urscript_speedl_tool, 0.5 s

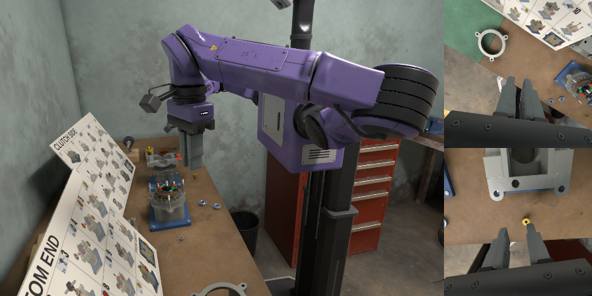R -132 426 1055, 0 100 0, -36 0 93, 29. L -63 216 517, 0 100 0, -63 0 78, 13. Base. Camera 534, 0 34 94, 100 1 0

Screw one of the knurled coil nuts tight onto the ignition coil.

speedl(in_tool([-0.014, 0.016, 0.072, 0.01, 0.01, -0.01]), a=5) # right
rq_move(175) # right
speedl(in_tool([0.000, 0.000, 0.000, 0.00, 0.00, 0.00]), a=5) # left
rq_move(220) # left
set_base([0.000, 0.000, 0.000])
